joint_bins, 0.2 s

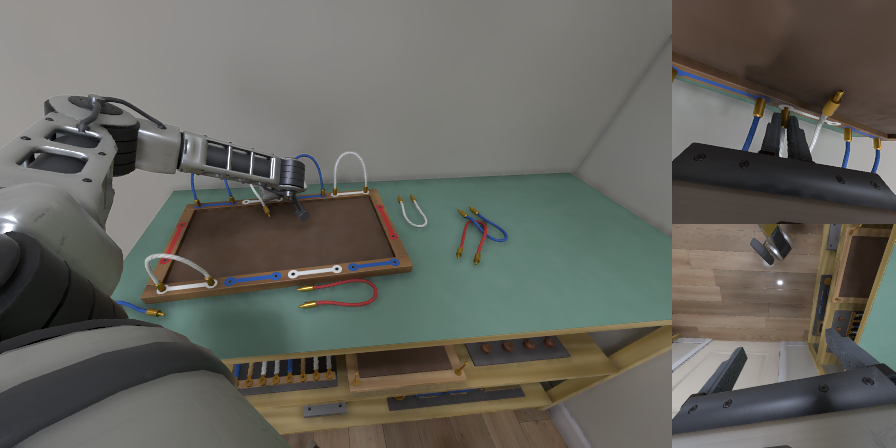R joints -2 134 6 132 -53 64 -109, 300 -290 1054, 0 0 -100, 56 83 0, 110. L joints 93 66 -121 93 -143 70 -69, 497 526 893, 36 65 -67, -88 48 0, 11. Torso joints 418. Base. Head 35 41. Camera 108 48 1299, 61 44 -66, 58 -81 0

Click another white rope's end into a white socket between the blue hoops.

128 128 128 128 128 128 128 255 128 128 128 128 128 128 128 1 128 128 128 128 128 128
